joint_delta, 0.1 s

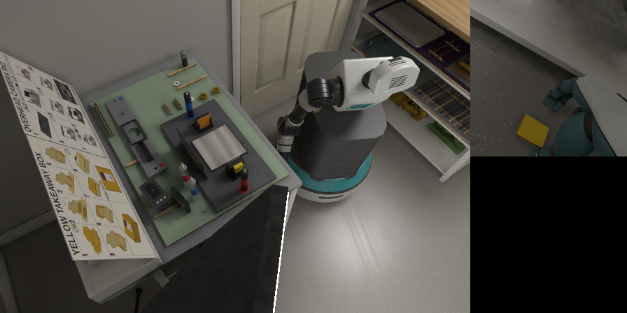R joints 11 13 60 147 39 -74, 254 -339 58, -1 7 -100, 25 -96 -7, 58, tips 15 10 124, 24 83 125, 6 83 125, -10 40 66, -21 39 60. Torso joints 14. Base. Camera 1086 -600 1948, -52 4 -85, 9 100 -1

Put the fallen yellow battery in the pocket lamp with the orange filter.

R512499471498485504489t500509499i500495500m500495499r500500498l500500498
